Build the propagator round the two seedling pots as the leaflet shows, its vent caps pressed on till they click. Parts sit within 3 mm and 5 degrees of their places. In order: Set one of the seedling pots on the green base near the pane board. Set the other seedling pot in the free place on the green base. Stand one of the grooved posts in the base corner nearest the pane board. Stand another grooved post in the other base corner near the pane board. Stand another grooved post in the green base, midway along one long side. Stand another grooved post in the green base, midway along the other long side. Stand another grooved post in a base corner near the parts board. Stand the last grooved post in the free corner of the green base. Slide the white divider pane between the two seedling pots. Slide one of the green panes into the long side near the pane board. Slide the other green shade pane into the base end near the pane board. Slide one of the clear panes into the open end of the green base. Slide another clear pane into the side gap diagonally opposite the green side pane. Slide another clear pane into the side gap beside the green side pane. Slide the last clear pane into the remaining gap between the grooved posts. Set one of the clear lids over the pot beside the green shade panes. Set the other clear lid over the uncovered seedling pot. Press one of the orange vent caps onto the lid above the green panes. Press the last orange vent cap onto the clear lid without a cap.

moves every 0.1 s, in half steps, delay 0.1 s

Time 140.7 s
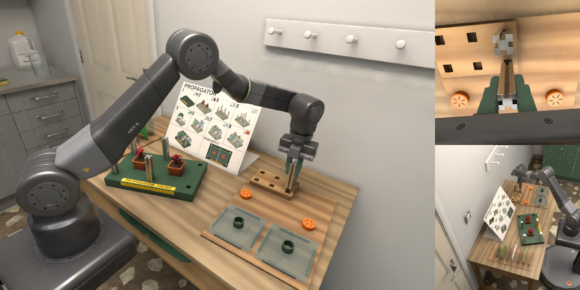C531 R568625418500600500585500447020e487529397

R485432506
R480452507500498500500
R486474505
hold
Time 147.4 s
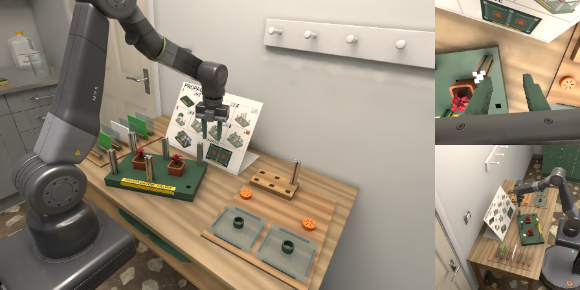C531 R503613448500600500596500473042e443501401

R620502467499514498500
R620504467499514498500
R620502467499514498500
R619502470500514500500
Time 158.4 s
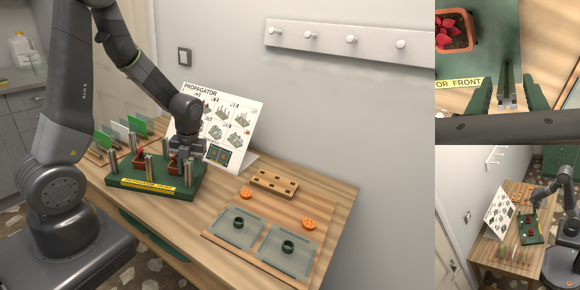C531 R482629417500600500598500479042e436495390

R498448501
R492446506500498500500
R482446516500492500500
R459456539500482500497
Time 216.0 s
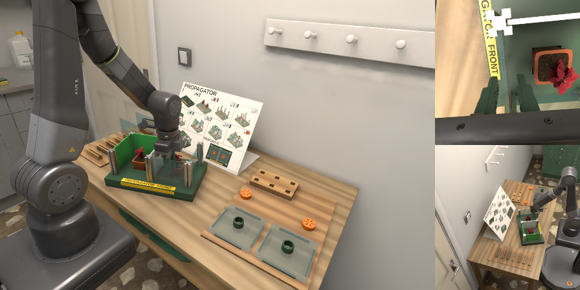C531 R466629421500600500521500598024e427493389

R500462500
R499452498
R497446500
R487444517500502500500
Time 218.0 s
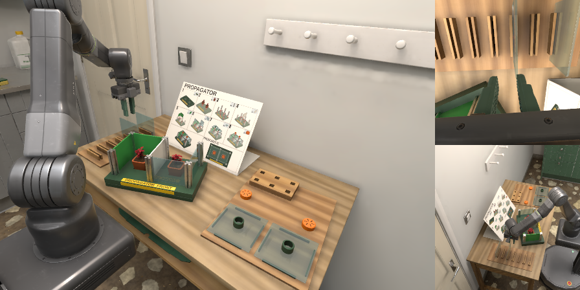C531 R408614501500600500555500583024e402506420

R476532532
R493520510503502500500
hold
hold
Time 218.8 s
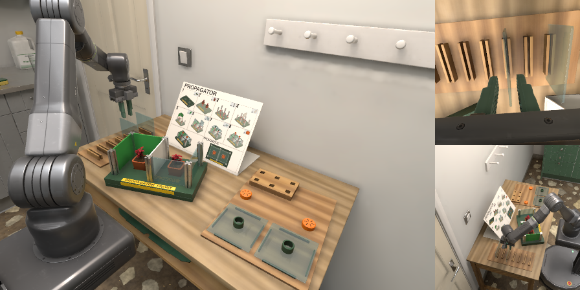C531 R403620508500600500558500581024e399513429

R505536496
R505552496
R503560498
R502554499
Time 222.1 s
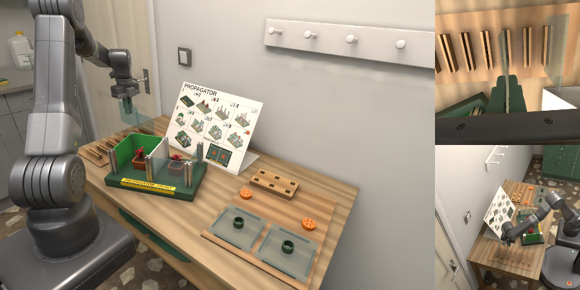C531 R406615506500600500557500582003e401510426

R525458480500494500500
R553450457500490500500
R577454439500488500500
R593460427500486500500
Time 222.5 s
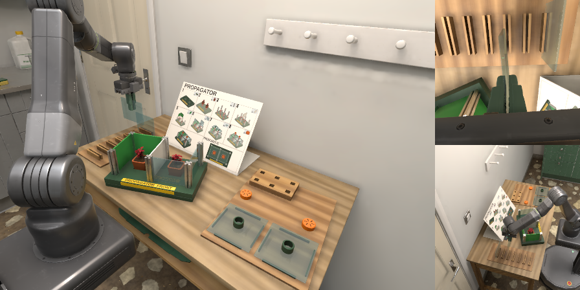C531 R414607500500600500553500585003e404506420

R599468423500484500500
R600472420500482500500
R600474420499482498500
R601474421499482498500
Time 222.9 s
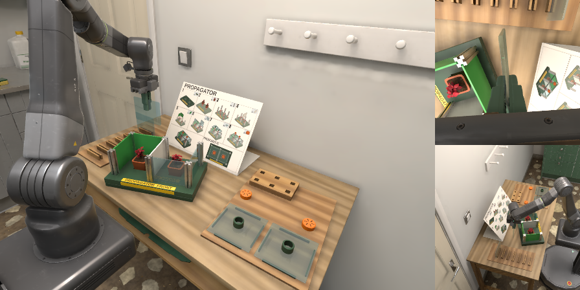C531 R436601483499600500542500591003e412498406

R601474421500482500500
R603476420500484500500
R601480421499484498500
R595492426499484498500
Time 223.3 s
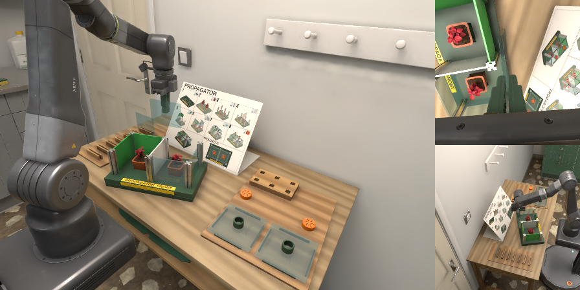C531 R458595466499600500530500596003e419493395

R582508436499486498500
R549528462500492497500
R515538487
R499526498
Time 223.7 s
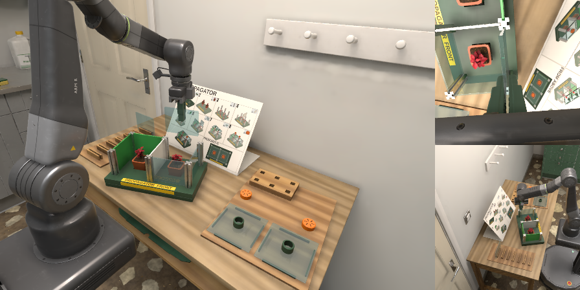C531 R473599455500600500522500598003e424493391

hold
R499500498
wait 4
R500500500
hold
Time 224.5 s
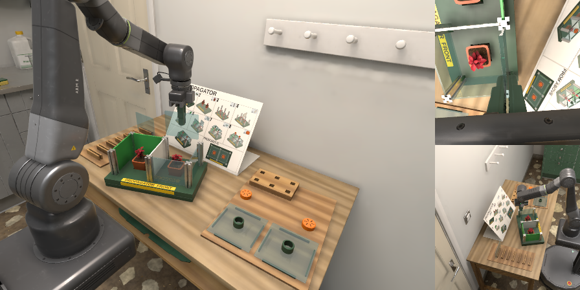C531 R472601455500600500522500598003e425493392

hold
hold
hold
R498504497
R496508498
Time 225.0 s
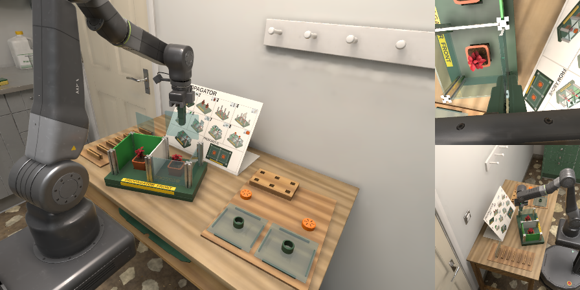C531 R472602455500600500522500598003e425493393

R496510498
R499510498
R500508497
R500508497
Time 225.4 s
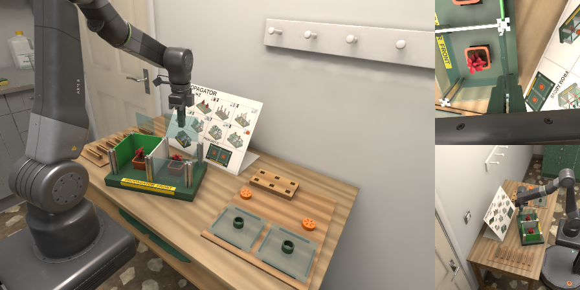C531 R472604455500600500522500598003e425494394

R499510498
R499508498
hold
hold
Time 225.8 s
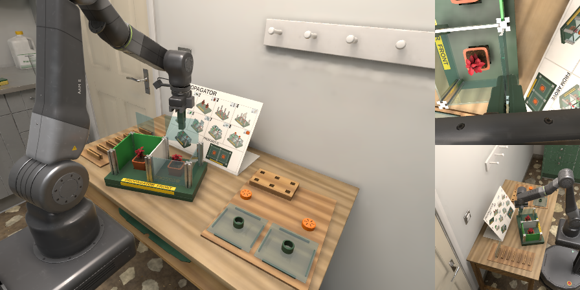C531 R472606455500600500522500598003e426494395

R499500498
R499518498
R499540498
R499558498
R499568498
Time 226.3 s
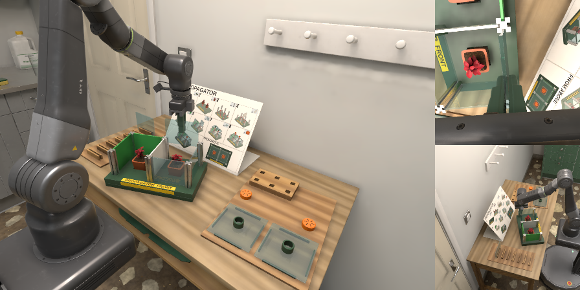C531 R472611455500600500522500598003e427495397

R500568497
R500558497
R499542498
R499528498
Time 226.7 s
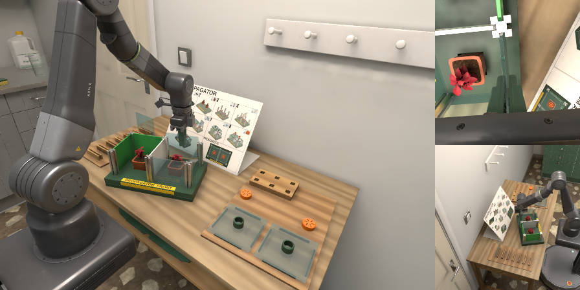C531 R472625455500600500522500598003e431500406

hold
R499502498
R499498498
hold
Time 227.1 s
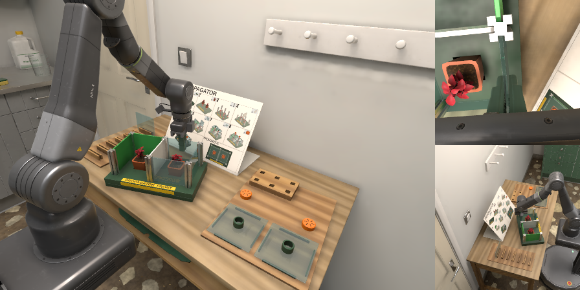C531 R472629455500600500522500598003e432501408

R499498498500500500521
hold
hold
hold
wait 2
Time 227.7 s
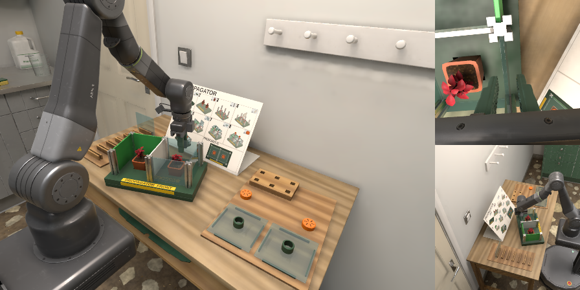C531 R472629455500600500522500598024e432501408

R500496497
R500480497
R499462498
R499450498
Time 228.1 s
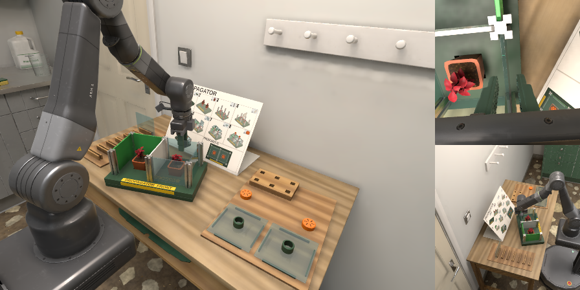C531 R472626455500600500522500598024e432501407

R497446500
R487444512500502500500
R472446530500504500500
R450464561498510501500
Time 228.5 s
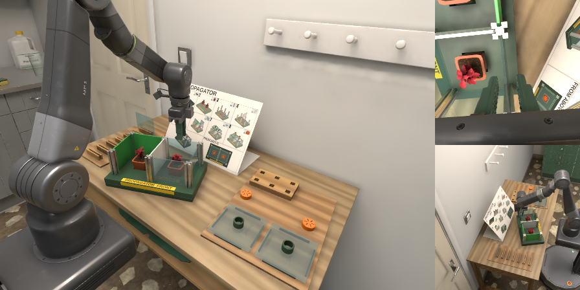C531 R470615457500600500523500597024e428497401

R430482588498514501500
R421496599500516500500
R419500599500518500500
R420500598501516502500
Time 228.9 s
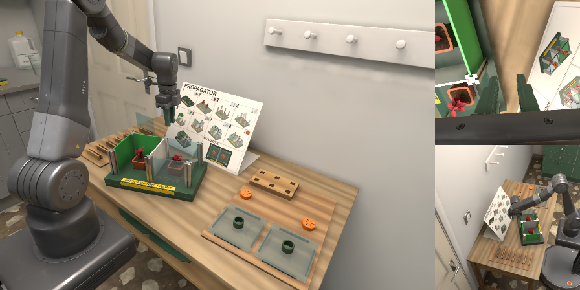C531 R455611476500600499533500594024e422499407

R421500599503516500500
R421502599503516500500
R420502598501516502500
R422502597501516502500
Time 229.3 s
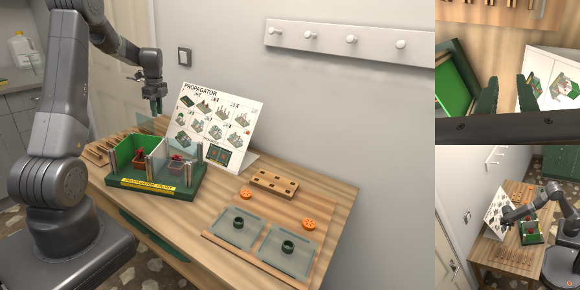C531 R438612499500600500545500590024e416506420

R422506597500516500500
R426514591500516500500
R434524583503514500500
R456530555503510500500
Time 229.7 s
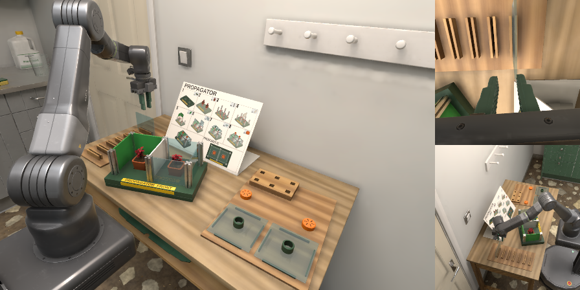C531 R421614520501600499555500583024e408517435

R477530526501506502500
R493518508
hold
R500498497
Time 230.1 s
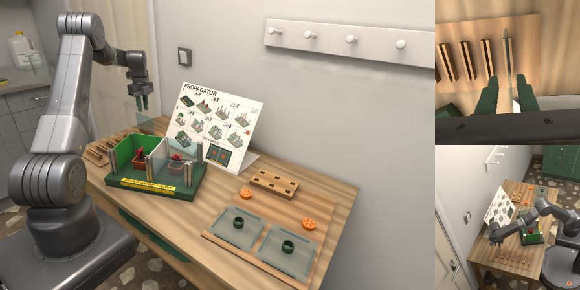C531 R416620527500600500558500581024e405525442

hold
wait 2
R502496496
hold
hold
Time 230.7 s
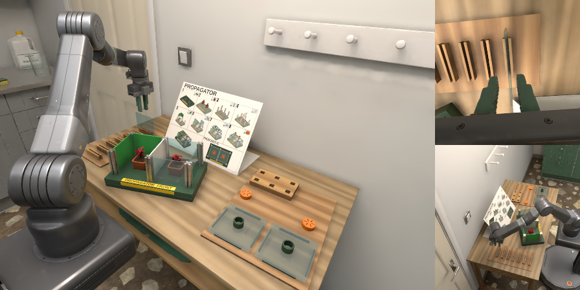C531 R416620526500600500558500581024e405525442

hold
R503516498
R506536495
R506554495
R505560496
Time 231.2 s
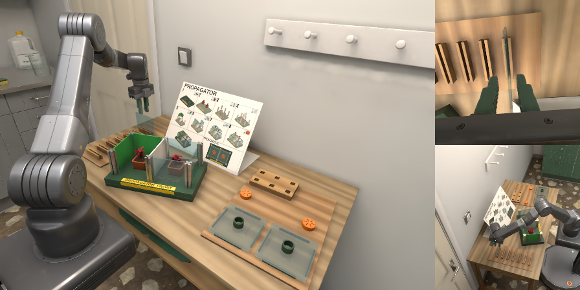C531 R417624526500600500558500581024e405526443

R502554496
R500538497
R500518497
R500504497
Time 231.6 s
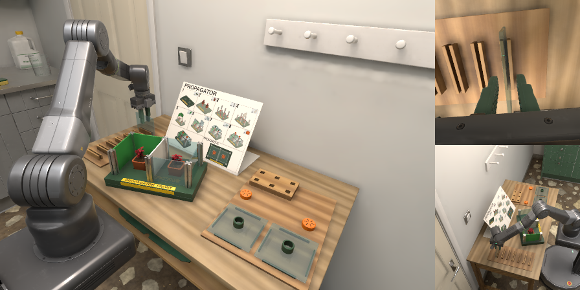C531 R417635526500600500558500581024e405530446

hold
R500498497500500500476
hold
hold
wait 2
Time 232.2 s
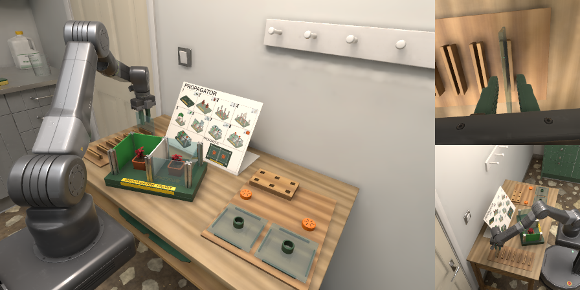C531 R417636526500600500558500581024e405531447

hold
hold
hold
R500476497
R500452497
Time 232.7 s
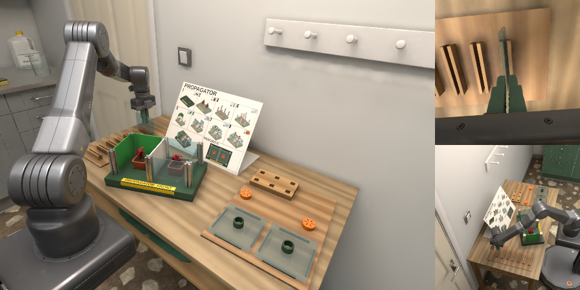C531 R417636526500600500558500581003e405531447

R500428497
R499416496
R500408490
R503410483500498500500
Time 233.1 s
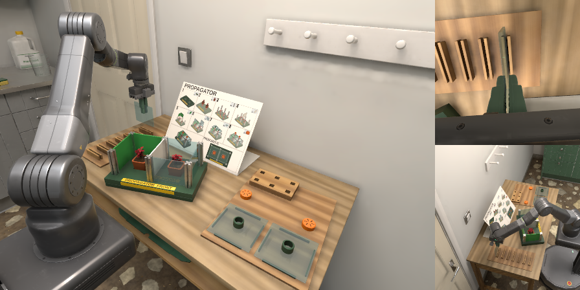C531 R417620526500600500558500581003e405525442

R504426485
R503448488500498500500
R500474493
R499490496
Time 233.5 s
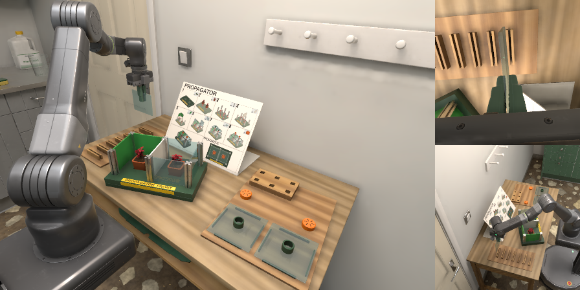C531 R418606523500600500557500582003e406519436

R500498497
hold
R501496494
R503482483500498500500
R505468466500496500500
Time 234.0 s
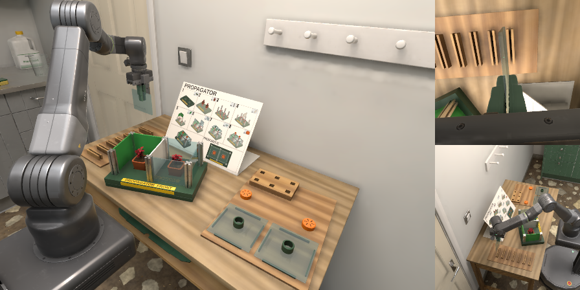C531 R418606523500600500557500582003e406518435

R511464433500492500500
R514470401500488500500
R517476381500488500500
R518484375500486500500
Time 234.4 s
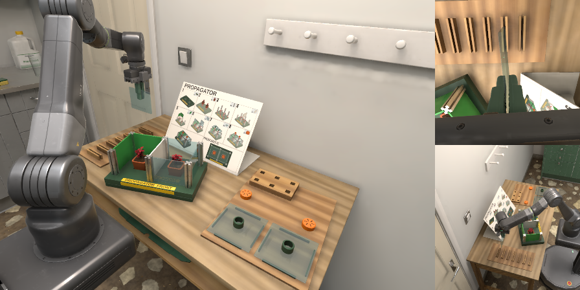C531 R420599510500600500552500585003e407508423

R518488375500486500500
R518490375500486500500
R518490375497486500500
R517490374497484500500
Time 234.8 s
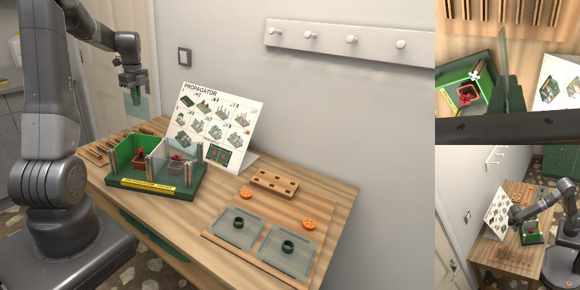C531 R424597483500600501543499590003e409495401

R518490375500484500500
R518490375500486500500
R518490375497486500500
R518494378497486500500
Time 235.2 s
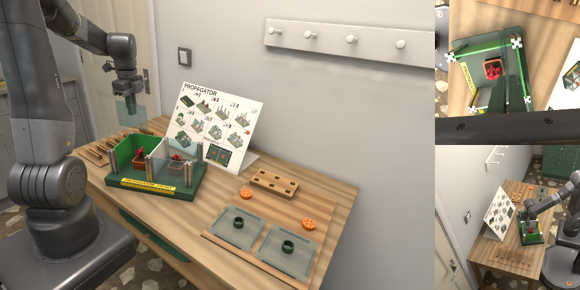C531 R427595455500600501532499595003e410489377

R516504387500486500500
R514516401500488500500
R509528441
R504536482
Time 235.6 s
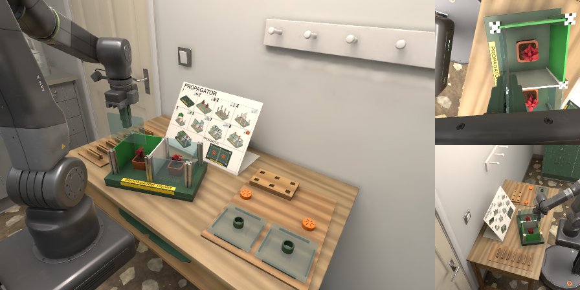C531 R431596430500600501522499598003e409487355

R501526502
hold
hold
hold
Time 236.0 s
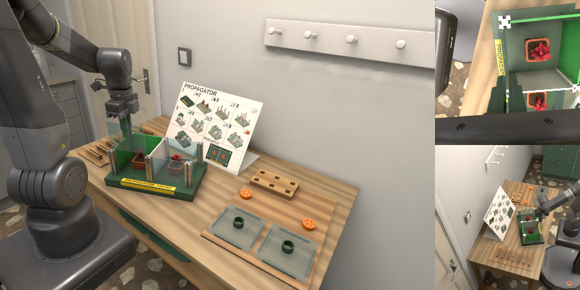C531 R431601428500600500522500598003e409487357

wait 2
R500500503
hold
R500500503
hold
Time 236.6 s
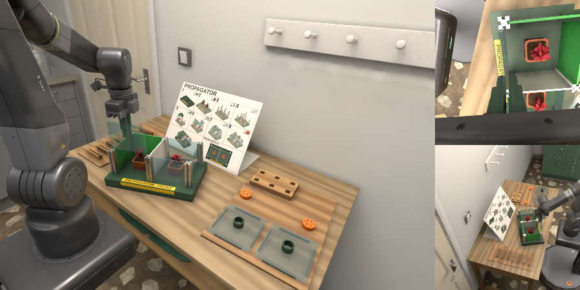C531 R431601428500600500522500598003e409487358

hold
hold
R499504498
R500510497
R502512499
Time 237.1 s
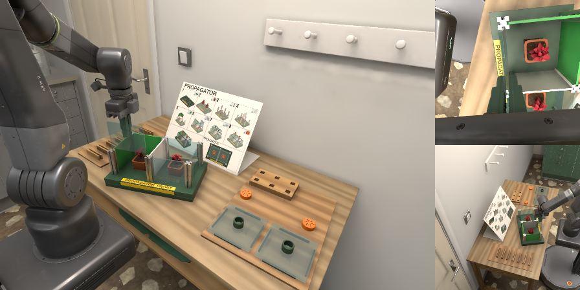C531 R431602428500600500522500598003e409487358

R500510500
R500510500
R500510500
R500510500
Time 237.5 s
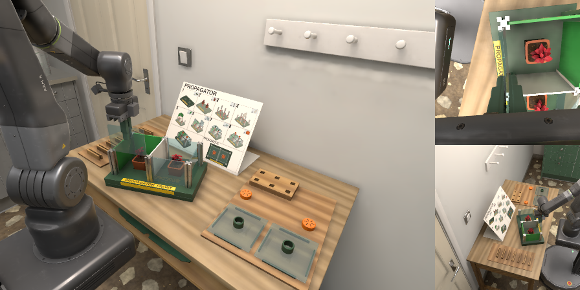C531 R431604428500600500522500598003e410487360

R500508497
hold
R500500500
hold
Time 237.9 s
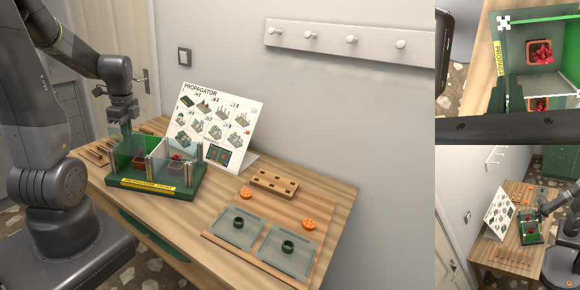C531 R431606428500600500522500598003e410487361

hold
R500512500
R500532500
R500552500
R500566500
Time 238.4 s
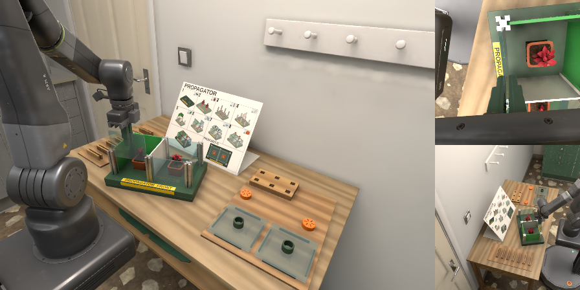C531 R431611428500600500522500598003e410487365

R500568500
R502564499
R502550499
R500534497
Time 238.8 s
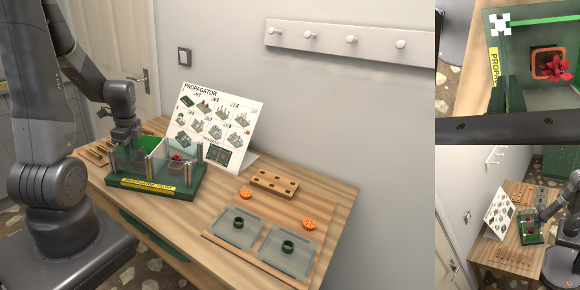C531 R431626428500600500522500598003e411489380

R499518498
R499506498
hold
R502500499
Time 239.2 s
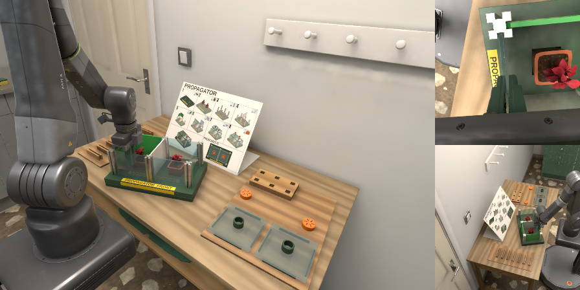C531 R431629428500600500522500598003e411490386

R502500499500500500521
hold
hold
hold
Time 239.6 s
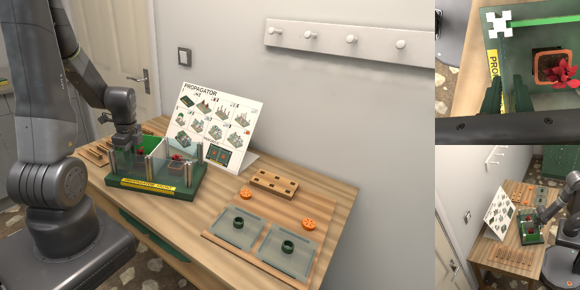C531 R431629428500600500522500598024e412490386

hold
R500488500
R500468500
R499454498
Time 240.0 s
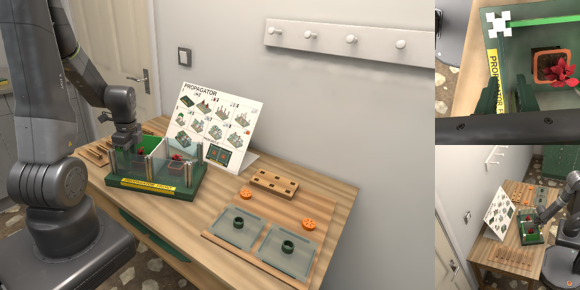C531 R431627428500600500522500598024e411490385

R500448497500500500503
R516448491
R539452479500504500506
R570468464500508500500
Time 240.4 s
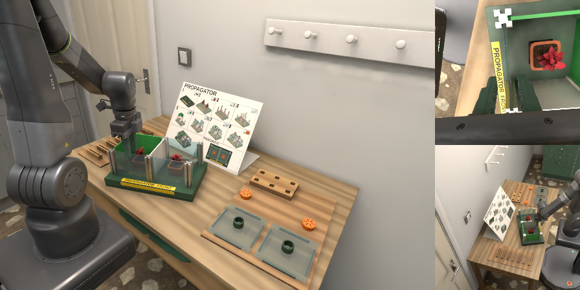C531 R433616427500600500522500598031e411488372

R600488450500510500505
R614500442500512500500
R618506438499512498504
R618508438499512498500
